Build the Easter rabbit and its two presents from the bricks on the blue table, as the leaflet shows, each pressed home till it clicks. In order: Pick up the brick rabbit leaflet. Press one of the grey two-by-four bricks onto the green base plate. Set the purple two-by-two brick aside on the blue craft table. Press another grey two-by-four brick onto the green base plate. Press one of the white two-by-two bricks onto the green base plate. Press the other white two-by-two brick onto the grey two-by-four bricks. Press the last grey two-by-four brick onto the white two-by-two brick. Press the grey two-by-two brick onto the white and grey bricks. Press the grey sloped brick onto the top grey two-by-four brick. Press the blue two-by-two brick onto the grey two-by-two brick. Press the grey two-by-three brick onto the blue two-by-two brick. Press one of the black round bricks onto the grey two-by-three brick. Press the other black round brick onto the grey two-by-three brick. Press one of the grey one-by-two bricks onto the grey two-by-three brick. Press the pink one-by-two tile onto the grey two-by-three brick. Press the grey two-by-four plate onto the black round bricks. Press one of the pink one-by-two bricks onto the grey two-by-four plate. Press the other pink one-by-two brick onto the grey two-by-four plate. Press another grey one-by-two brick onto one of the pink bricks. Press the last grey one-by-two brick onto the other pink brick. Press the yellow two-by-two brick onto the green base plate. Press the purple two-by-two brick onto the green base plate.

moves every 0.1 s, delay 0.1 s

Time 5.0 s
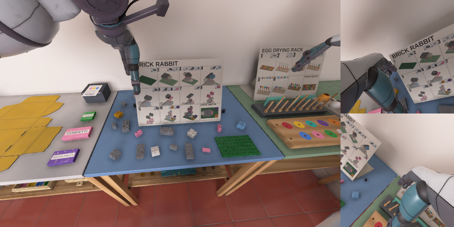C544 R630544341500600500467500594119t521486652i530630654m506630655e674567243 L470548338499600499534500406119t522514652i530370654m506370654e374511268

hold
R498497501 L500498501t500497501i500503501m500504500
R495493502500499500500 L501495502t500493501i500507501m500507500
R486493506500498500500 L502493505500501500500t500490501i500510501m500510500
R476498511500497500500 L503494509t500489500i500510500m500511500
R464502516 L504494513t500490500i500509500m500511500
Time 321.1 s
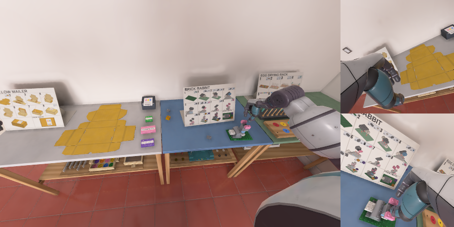C544 R622631377501600493508507599015t521533654i523583655m509554592e659602251 L348580301500600500534500406036t521470654i530414654m505413654e342541164

R448509492502508500500e494506512
R447513492502508500500
R447515492502508500500
R448518493502507500500
R450522493501507501500
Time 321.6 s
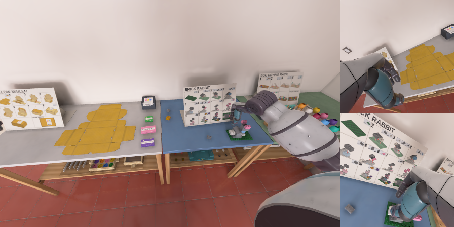C544 R596636372501600497522503597015t521533654i523583655m509554592e654608257 L348580301499600500534500406036t521470654i530414654m505413654e342540163

R453528493501507501500
R458531493502506500500
R467537494502505500500
R476539496501504500500
R486537498501503501500e485518494
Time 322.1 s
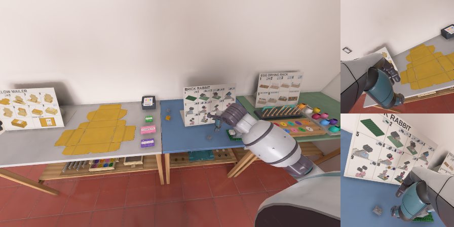C544 R576652369501600499533501595015t521533654i523583655m509554592e642622260 L348580301500600500534500406036t521470654i530414654m505413654e342540163

R492532499501502501500e490512492
R498526499e494507492
R499520500500501500500e496506494
R500511500
R500504500
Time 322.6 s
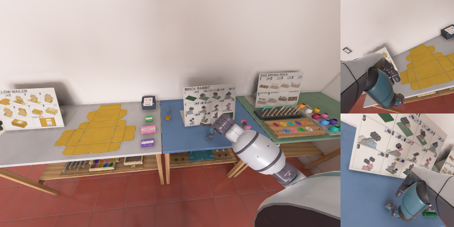C544 R573666369501600499536500593015t521533654i523583655m509554592e639626258 L348580301500600500534500406036t521470654i530414654m505413654e342541163

R500500500
hold
hold
R500503500500502500500
R500507500500503500500
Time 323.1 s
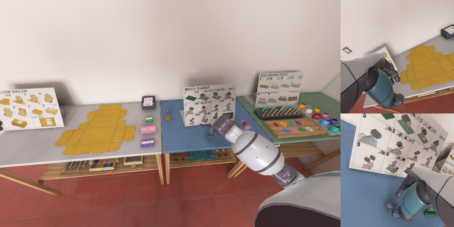C544 R573666369501600500536500593015t521533654i523583655m509554592e638626257 L348580301500600500534500406036t521470654i530414654m505413654e342541163

R500512500500503500500
R500513500t500503500i500498500
R499513500t500507500i500495500
R500510500
R500506500t500506500i501494500
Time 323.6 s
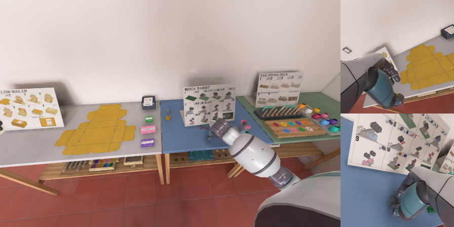C544 R573672369500600499539500592008t521539654i523580655m509554592e636629256 L348580301500600500534500406036t521470654i530414654m505413654e342541163

Rt500505500i501494500
Rt500505500i501494500
R500500500t500505500i500497500
Rt501507498i501493498m500500499
Rt501514495i502486495m500500496
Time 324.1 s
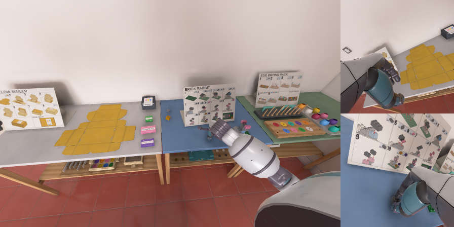C544 R573673369501600500539500592001t521543654i524575655m509554592e636629256 L348580301500600500534500406036t521470654i530414654m505413654e342541163

Rt502520492i503480492
Rm500500496
Rt503520493i503480493m500500496
R500496500m500500496
R500488500m500500496
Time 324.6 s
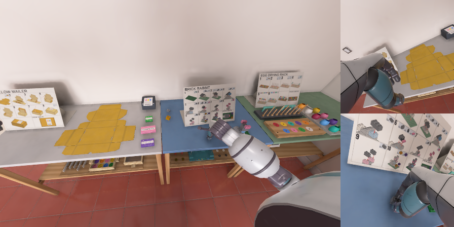C544 R573672368501600499539500592000t521544653i524574655m509554586e636629256 L348580301500600500534500406036t521470654i530414654m505413654e342541163

R501477500500499500500
R503470500m500500496e510488508
R506463500500497500500
R511457500500496500500m500500497
R519453501500495500500m500501498
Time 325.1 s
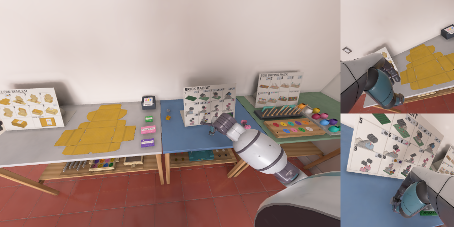C544 R575657369501600500535500594000t521544653i524574655m509555581e642623259 L348580301500600500534500406036t521470654i530414654m505413654e342541163

R528454501499494500500
R537459501499493500500
R543465501499492500500
R548471501500491500500
R551475501500491500500
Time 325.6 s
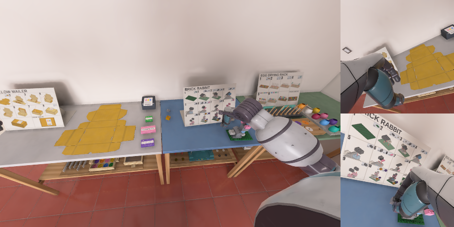C544 R593637370501600500523500597000t521544653i524574655m509556579e655608254 L348580301500600500534500406036t521470654i530414654m505413654e342541163

R554479501500490500500
R555483502500490500500
R554489502500490500500
R551494501500491500500
R545501501500492500500
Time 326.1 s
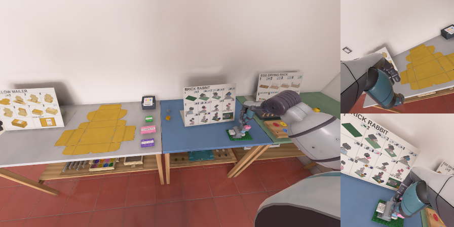C544 R620629370500600500506500600000t521544653i524574655m509556579e660602241 L348580301500600500534500406036t521470654i530414654m505413654e342541163

R536510501500492500500
R523516501500494499500
R511518500500496499500
R502514500
R500508500
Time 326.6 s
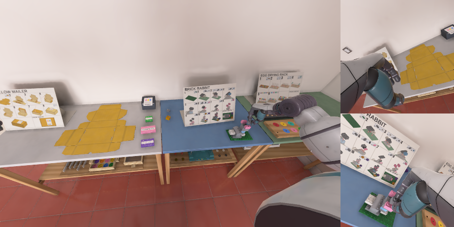C544 R630635371500600500496500600000t521544653i524574655m509556579e660603236 L348580301500600500534500406036t521470654i530414654m505413654e342541163

Rt504520493m500500499
hold
hold
R499503499500503500500
R498506499500506500500
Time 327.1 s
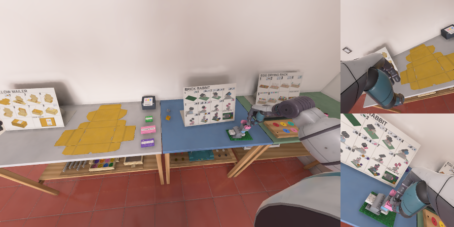C544 R630636371500600500498500600000t521544653i524574655m509556578e660603236 L348580301500600500534500406036t521470654i530414654m505413654e342541163

R498507499
R498506500500502499500
R499505501
R500504501
R501502500
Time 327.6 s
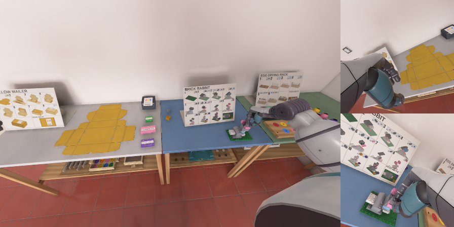C544 R630639371501600500502500600000t521544653i524574655m509556578e659605236 L348580301500600500534500406036t521470654i530414654m505413654e342541163

hold
R501500500
R501501501
hold
R499501500
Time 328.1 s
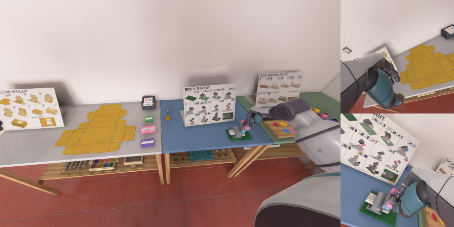C544 R630639371501600500502500600000t521544653i524574655m509556578e659605236 L348580301500600500534500406036t521470654i530414654m505413654e342541163

R500501500
R501502500
R501502500
R500503500
hold
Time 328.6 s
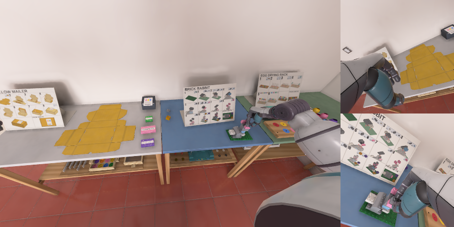C544 R630640371501600500502500600000t521544653i524574655m509556578e659605236 L348580301500600500534500406036t521470654i530414654m505413654e342541163

hold
hold
R500503501
hold
R500504501
hold
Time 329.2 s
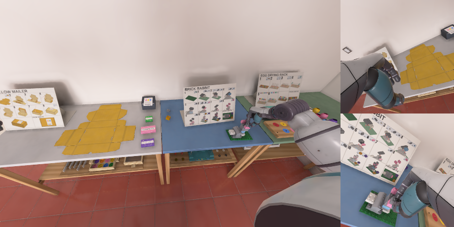C544 R630640371501600500502500600000t521544653i524574655m509556578e659605236 L348580301500600500534500406036t521470654i530414654m505413654e342541164

hold
hold
R500503500
R500504500t504520494
hold
R499504500
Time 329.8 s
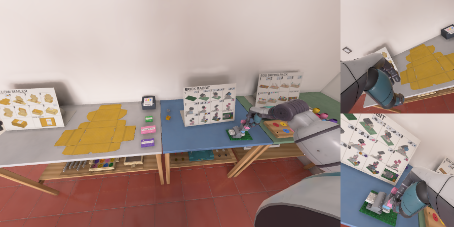C544 R630640371501600500502500600000t521544653i524573655m509556578e659605236 L348580301500600500534500406036t521470654i530414654m505413654e342541164

hold
hold
R500504500
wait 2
R500502500t502510497i501490497
R500500500t500499500i500499500
Ri500501500
hold
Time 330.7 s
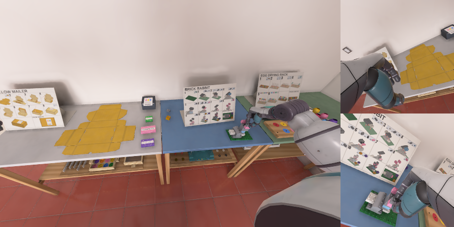C544 R630640371501600500502500600003t521542654i524575655m509556578e659605236 L348580301500600500534500406036t521470654i530414654m505413654e342541163

Rt501500500i500501500
Rt501499500
Rt500495500i499505500m500500501
Rt500492499i499507499m500500502
Rt500494500m500499509
Rt500498500i500501500m500499506
R500495500m500499509
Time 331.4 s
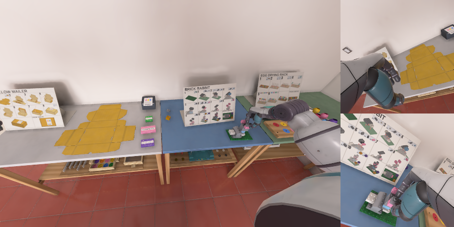C544 R630640371501600500502500600014t521535653i523582654m509554584e659605236 L348580301500600500534500406036t521470654i530414654m505413654e342541163

R500488500m500500507
R495482501500499501500
R486482502
R473486504500497502500t500498500i499502500
R460491507500495502500
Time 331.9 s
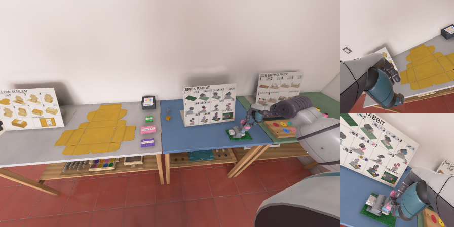C544 R626634371500600500501500600012t521535653i523581655m509554592e660603239 L348580301500600500534500406036t521470654i530414654m505413654e342541163

R451495509500493502500i500502500e503491524
R447497510499492502500
R445498510500492503500m499500501
R445498510500492504500
R444499510500492504500
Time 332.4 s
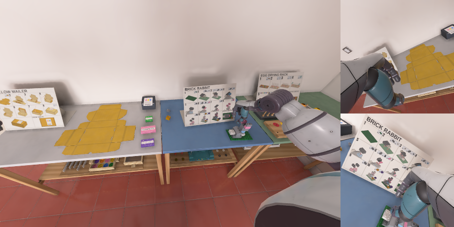C544 R601632375497600499489500599015t521534653i523583655m508554593e660599253 L348580301499600500534500406036t521470654i530414654m505413654e342541163

R444499511499492503500
R444501511499493503500
R444501511500493503500
R444501511500493503500
R443501512500494503500
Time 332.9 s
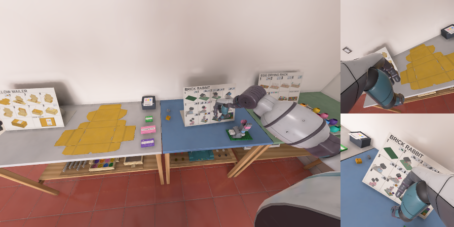C544 R573632380494600497477501597015t521534653i523583655m508554593e655598272 L348580301499600500534500406036t521470654i530414654m505413654e342540163

R443502512500495503500
R443504512500496502500
R444505513
R445506515501499501500
R445508516501501501500
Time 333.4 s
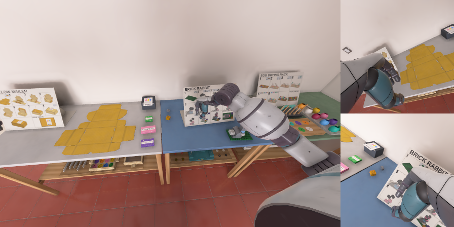C544 R545634386491600496470502595015t521534653i523583655m508554593e636611289 L348580301499600500534500406036t521470654i530414654m505413654e342540163

R447511517501503500500
R448514520501506499500
R451517524501509498500
R455520529501513497500
R461523534501515496500
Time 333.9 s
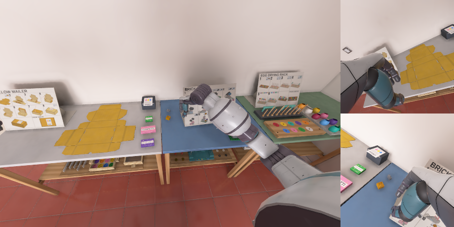C544 R519641396492600497479502598015t521534653i523583655m508554593e609623303 L348580301499600500534500406036t521470654i530414654m505413654e342540163

R467525539502517496500
R473525543502518497500
R478526546501519497500
R482525548501519497500
R484525548501518497500e450493521
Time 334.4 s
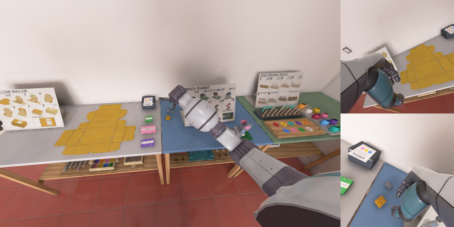C544 R504653416497600498509503600015t521534653i523583655m508554593e580626314 L348580301499600500534500406036t521470654i530414654m505413654e342540163

R488523546502517498500e454489521
R492520541502516498500e458487518
R494517534501514499500e463488515
R497514525501510499500
R500514514501507499500
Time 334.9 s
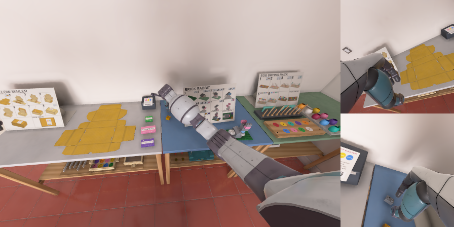C544 R498663436499600498535503594015t521534653i523583655m508554593e560619323 L348580301499600500534500406036t521470654i530414654m505413654e342541163

R502511506
R501506502
hold
R501501500501500500500
hold
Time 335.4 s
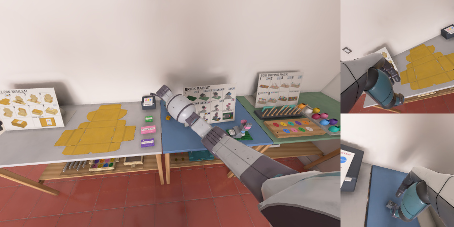C544 R498667439500600498539501592015t521534653i523583655m508554593e558619323 L348580301500600500534500406036t521470654i530414654m505413654e342541163

R501501500
R501503500500502500500
R501507500501503500500
R500512500501503500500
R500515501t500502500i500498500
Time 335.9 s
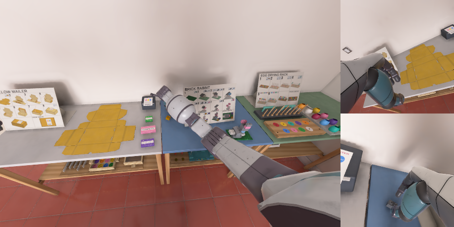C544 R499668439500600500541500591015t521534653i523583655m508554593e557620322 L348580301500600500534500406036t521470654i530414654m505413654e342541163

R500514501t500505500i500495500
R500511500i500495500
R500506499t500505500i500495500
Rt500504500i500495500
Rt500504500i501495500
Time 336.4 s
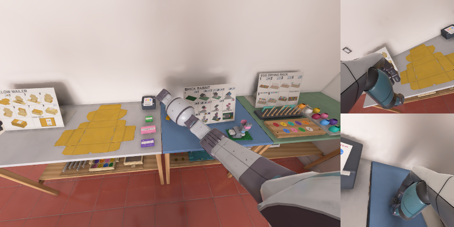C544 R499674439500600500542500591007t521539653i523577655m508554593e556621321 L348580301500600500534500406036t521470654i530414654m505413654e342541163

Rt500504500i501494500
Rt500501500i500498500
Rt501507497i501492497m500500498
R500501500t502515495i503485494m501499496
Rt502520493i503481493
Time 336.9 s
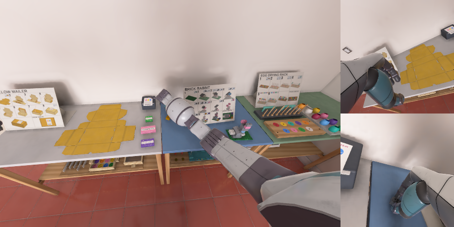C544 R499674439500600500542500591002t521541653i524573655m508555592e556621321 L348580301500600500534500406036t521470654i530414654m505413654e342541163

Rm500500496
R500495500m500500496
R500488499500499500500m500500496
R501480492500497501500m500500496
R503477482500494501500
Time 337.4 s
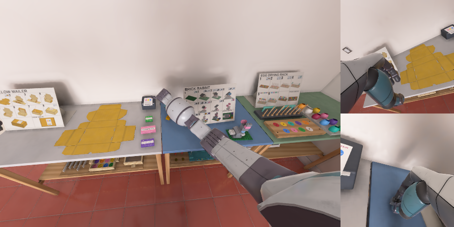C544 R499671439500600500541500591000t521543653i524572655m509554586e558621321 L348580301500600500534500406036t521470654i530414654m505413654e342540163

R507476470500491502500m500500496e536511487
R510474461500489502500
R514474454500489503500t503518494m500500496
R517475451500489503500
R521475451499490502500m500501498e550508477
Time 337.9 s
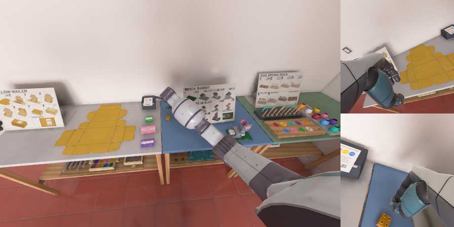C544 R503658422497600502526499597000t521543653i524572655m509554580e578628312 L348580301500600500534500406036t521470654i530414654m505413654e342541163

R525475452499491502500e550503478
R530476455499492502500
R536478458498493501500
R542479464498495500500
R546481469498497499500
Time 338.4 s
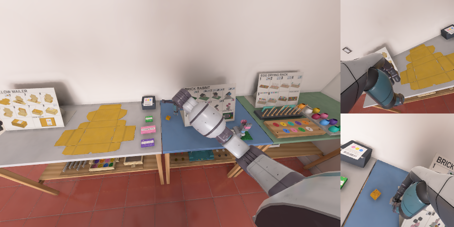C544 R517646399494600502512499599001t521543652i524572655m509555579e603628300 L348580301500600500534500406036t521470654i530414654m505413654e342541163

R550483474498498499500
R553485478498499498500e549482479
R555486482e549478479
R556488486499501498500
R558490489499501498500
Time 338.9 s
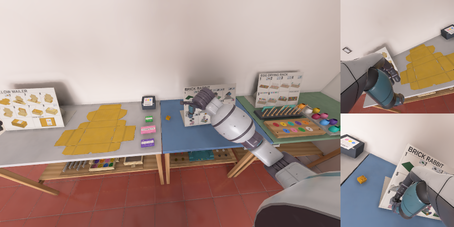C544 R543637388496600501510500600001t521543652i524572655m509555579e628620289 L348580301500600500534500406036t521470654i530414654m505413654e342541163

R559492491499501498500
R559494493499500498500
R558495494499500498500
R558496495499499498500
R559497496t504518494m500501500
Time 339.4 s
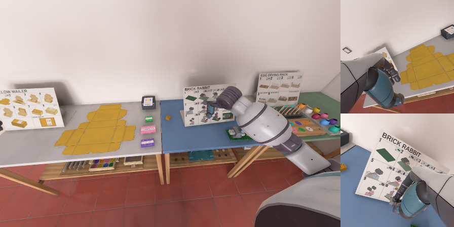C544 R572634384499600500510500599001t521543652i524572655m509555579e648606275 L348580301500600500534500406036t521470654i530414654m505413654e342541163

R559498497499498499500
R559499498499498499500
R559500498500498499500
R559501498500497499500
R558502498500496500500
